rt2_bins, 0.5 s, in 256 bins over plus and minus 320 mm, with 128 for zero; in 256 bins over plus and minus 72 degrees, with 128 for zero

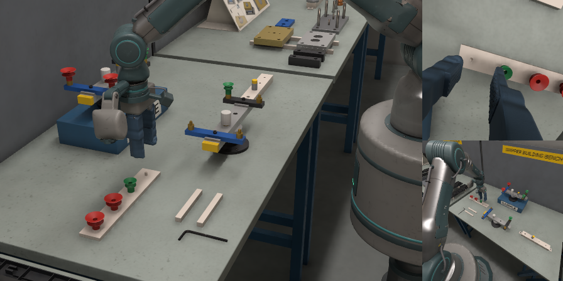R 625 248 101, 0 -1 -100, 2 100 -1, 42. Base. Camera 52 1275 744, 32 -82 -47, -93 -35 -1

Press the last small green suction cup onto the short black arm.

0 132 144 112 128 128 128 136 128 128 128
